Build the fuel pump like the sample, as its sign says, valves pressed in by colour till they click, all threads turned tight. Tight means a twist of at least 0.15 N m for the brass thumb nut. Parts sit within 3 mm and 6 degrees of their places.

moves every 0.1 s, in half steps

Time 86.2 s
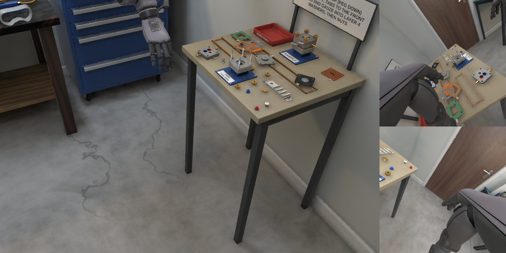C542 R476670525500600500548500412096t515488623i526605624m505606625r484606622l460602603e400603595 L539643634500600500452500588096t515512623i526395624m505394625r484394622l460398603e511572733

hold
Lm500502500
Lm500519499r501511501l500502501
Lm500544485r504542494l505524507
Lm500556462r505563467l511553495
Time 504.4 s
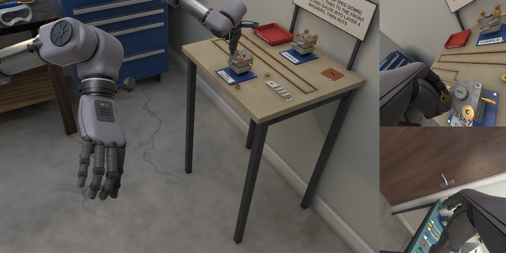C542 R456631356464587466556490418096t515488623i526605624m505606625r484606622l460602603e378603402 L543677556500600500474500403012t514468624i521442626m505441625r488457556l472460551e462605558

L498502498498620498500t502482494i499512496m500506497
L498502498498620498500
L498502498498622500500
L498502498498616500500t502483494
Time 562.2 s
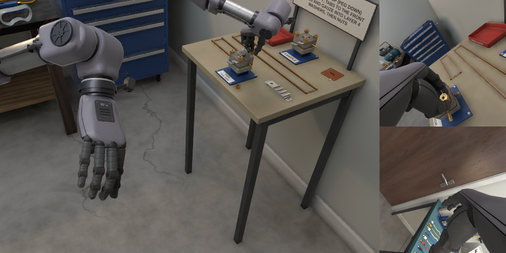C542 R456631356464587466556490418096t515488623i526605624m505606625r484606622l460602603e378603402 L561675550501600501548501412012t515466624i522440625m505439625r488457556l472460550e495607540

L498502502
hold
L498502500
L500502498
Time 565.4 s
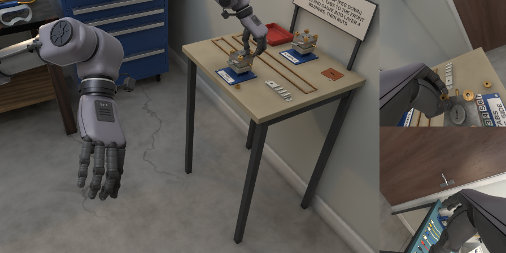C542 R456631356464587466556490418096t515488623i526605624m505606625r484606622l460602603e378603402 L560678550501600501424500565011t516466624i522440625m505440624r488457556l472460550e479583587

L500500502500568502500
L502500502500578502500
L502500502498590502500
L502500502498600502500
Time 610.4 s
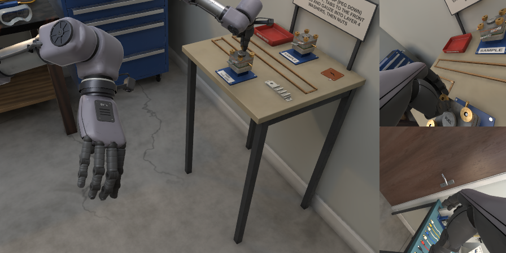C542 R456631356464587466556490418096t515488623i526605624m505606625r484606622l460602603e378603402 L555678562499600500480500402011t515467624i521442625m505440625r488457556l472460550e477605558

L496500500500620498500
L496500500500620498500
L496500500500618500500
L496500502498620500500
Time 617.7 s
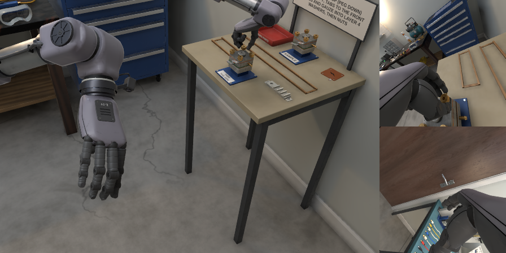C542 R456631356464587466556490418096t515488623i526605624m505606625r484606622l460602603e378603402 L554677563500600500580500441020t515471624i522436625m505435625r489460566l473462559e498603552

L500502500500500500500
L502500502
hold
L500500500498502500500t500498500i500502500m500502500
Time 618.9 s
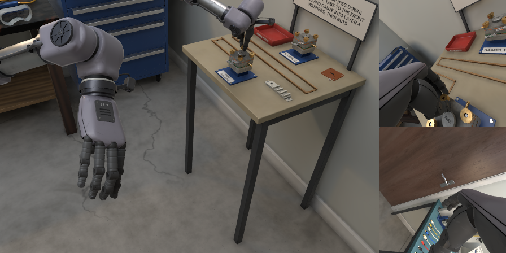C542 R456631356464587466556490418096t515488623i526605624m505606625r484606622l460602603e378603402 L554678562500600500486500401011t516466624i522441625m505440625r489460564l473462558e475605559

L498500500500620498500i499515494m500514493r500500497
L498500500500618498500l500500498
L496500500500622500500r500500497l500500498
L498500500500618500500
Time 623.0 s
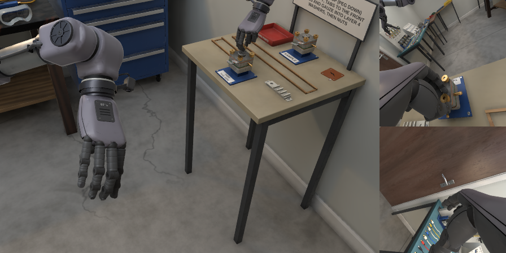C542 R456631356464587466556490418096t515488623i526605624m505606625r484606622l460602603e378603401 L554677563500600501557499582019t516470624i522437625m505437625r488458556l472460551e503586574

L498498500498380500500r500501505l501502505
L500500500498380498500i500499500m500499500r500501508l501502506
L500500498498394498500t499500500i500499500l500501505
L498500498498408498500r500501505
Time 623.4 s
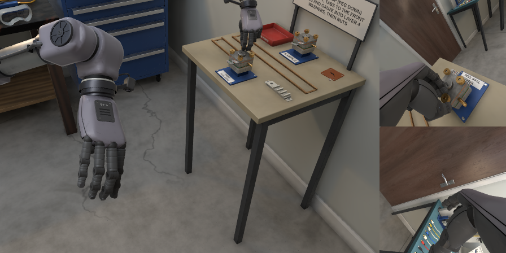C542 R456631356464587466556490418096t515488623i526605624m505606625r484606622l460602603e378603401 L554677563499600501477499597020t516471624i522436625m505436625r489460563l473463557e493573590

L498500500500418498500l500500502
L498502500500430500500
L498500498500444498500
L500500498500454498500
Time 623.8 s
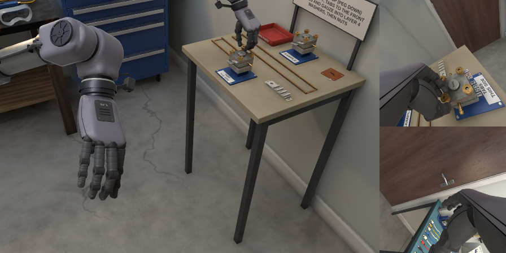C542 R456631356464587466556490418096t515488623i526605624m505606625r484606622l460602603e378603402 L554677563499600500432499573020t515471624i522436625m505436625r489460566l473463559e484570595

L500500498500456498500
L502500498500456498500
L500500496500454498500
L500500498500450498500
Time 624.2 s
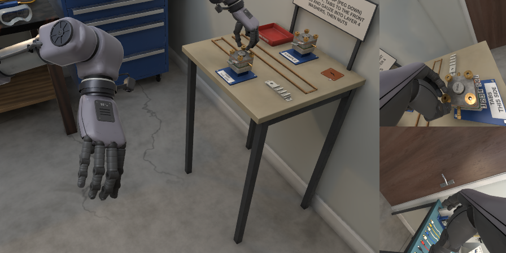C542 R456631356464587466556490418096t515488623i526605624m505606625r484606622l460602603e378603402 L554677562499600500414499551020t515471624i522436625m505436625r489460566l473463559e473577592

L500502498502448498500
L500502498502446498500
L500500498500442498500
L502500500500420498500
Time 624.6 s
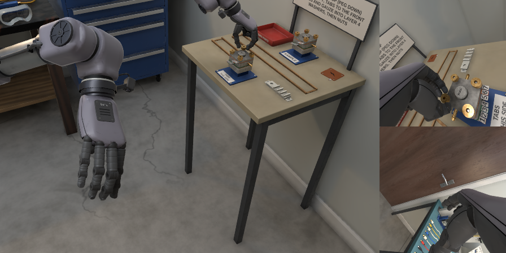C542 R456631356464587466556490418096t515488623i526605624m505606625r484606622l460602603e378603402 L553677562499600500401499516020t515471624i522436625m505436625r489460566l473463559e466583588

L504500500500396498500
L504500498500384498500
L502500498500384500500
L502500500500382500500
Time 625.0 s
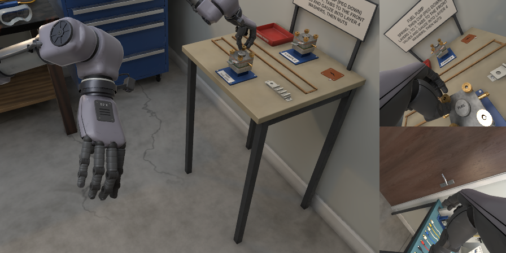C542 R456631356464587465556490418096t515488623i526605624m505606625r484606622l460602603e378603402 L554677562501600499417500445020t515471624i522436625m505436625r489460566l473463559e464596574

L502502500502382502500
L502502500502382502500
L502500498500384502500
L500500500500382502500
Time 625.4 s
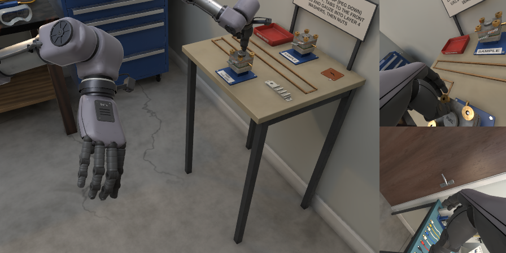C542 R456631356464587465556490418096t515488623i526605624m505606625r484606622l460602603e378603402 L554677562501600500487500401020t515471624i522436625m505436625r489460566l473463559e477605558

L500500502500380502500
L500502502500380504500
L500502502498388504500
L500498500498432502500
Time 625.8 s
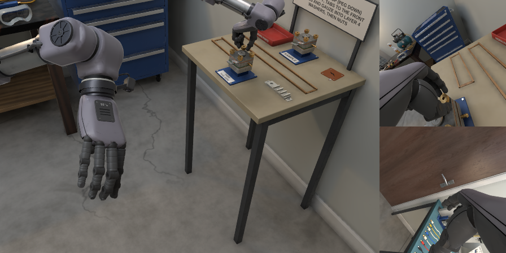C542 R456631356464587465556490418096t515488623i526605624m505606625r484606622l460602603e378603402 L554678563501600501573500432020t515471624i522436625m505436625r489460566l473463559e496604552

L498498500498474502500
hold
hold
L500500498500508500500i500502500m500502500
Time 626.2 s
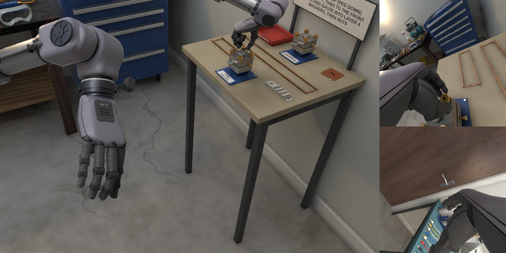C542 R456631356464587466556490418096t515488623i526605624m505606625r484606622l460602603e378603402 L554678563500600500581500441020t515471624i522436625m505436625r489460566l473463559e498603552

L498500496500522500500t500496500i500505500m500505500
L498502496500558500500m500505500
L500502500500596500500i500505500m500505500
L498502498500614500500t501497499i500503499m500503499
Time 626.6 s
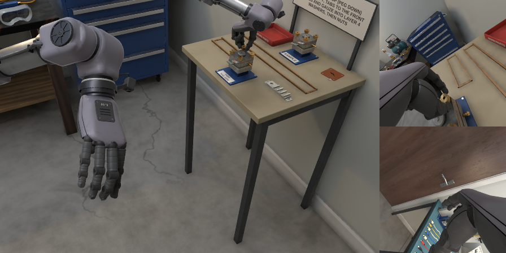C542 R456631356464587466556490418096t515488623i526605624m505606625r484606622l460602603e378603402 L554678562500600500551500414015t515469624i522439626m505440626r489460566l473463559e490605553

L500500498500618500500t502485495i499509497m500507496r500499498l500500498
L500500498500620498500t503474490i499514494m500510494r500500497
L500500500500618498500t503472488i499517493m500512494l500500497
L500500500500618498500t502473488i499518493r500500497
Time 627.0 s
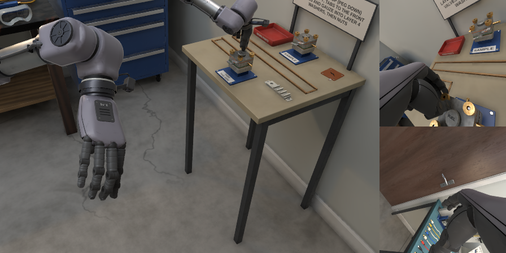C542 R456631356464587466556490418096t515488623i526605624m505606625r484606622l460602603e378603401 L554678562500600500469500405010t516466623i522439625m505442624r489460563l473463557e471604562

L500498500500620498500r500500497l500500498
L500498500498620498500l500500498
L500500500498618500500r500500497l500500498
L500500500498618500500
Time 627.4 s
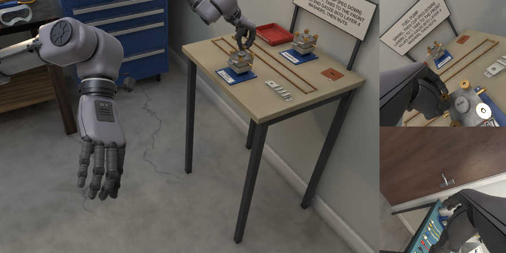C542 R456631356464587466556490418096t515488623i526605624m505606625r484606622l460602603e378603401 L554678562500600501408500462010t515465623i522440625m505442624r489460560l473463555e463592579

L500500498498614500500r500499497l500499498
L500498498498590500500
L500498498498564498500
L500500498498550500500m500512494r500499499l500499498
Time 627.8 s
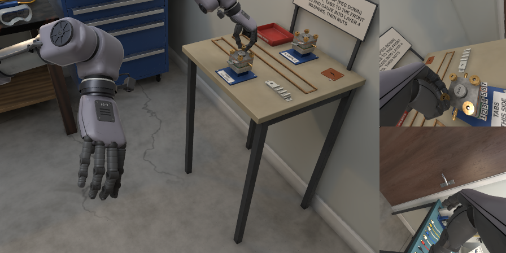C542 R456631356464587466556490418096t515488623i526605624m505606625r484606622l460602603e378603401 L554678562500600501404500527010t515466623i522440625m505442625r488459557l473462553e468582589

L500500500498548502500
L500500500500548502500
L500500500500546500500r500499499l500499499
L500500500500546500500
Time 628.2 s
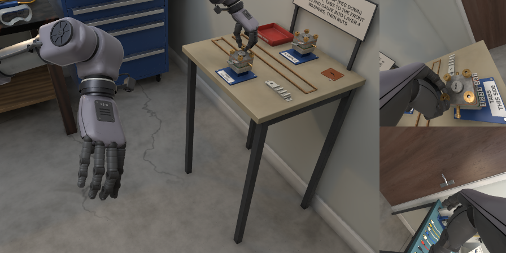C542 R456631356464587466556490418096t515488623i526605624m505606625r484606622l460602603e378603402 L554678562500600500418500558010t515466623i522440625m505442624r488458556l472461551e476575593

L500500500500546502500
L500500498500546502500
L500500498500546502500
L500500498500562502500
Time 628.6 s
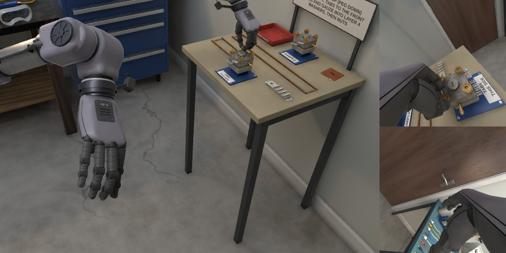C542 R456631356464587466556490418096t515488623i526605624m505606625r484606622l460602603e378603402 L554678563500600500441500581010t515466623i522440625m505442624r488458556l472460550e487570594

L500500498500584502500
L500498498500604502500
L500500498500614500500
L500500500500618502500
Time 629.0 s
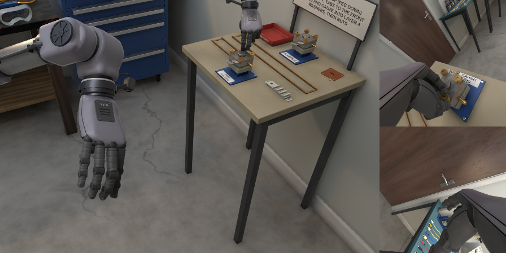C542 R456631356464587465556490418096t515488623i526605624m505606625r484606622l460602603e378604402 L554678563501600500507500600010t515466623i522440625m505443624r488458556l472460550e496579585

L500500500500618502500
L500500498502618502500
L500500498502620502500
L500500498504620502500
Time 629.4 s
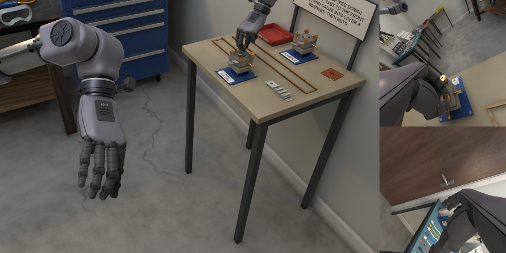C542 R456631356464587465556490418096t515488623i526605624m505606625r484606622l460602603e378604402 L554678563501600499580500560010t515466623i522440625m505443624r488458556l472460550e507590567

L500500498504620502500m500510495
L500498498504600502500
L500498498502554502500
hold
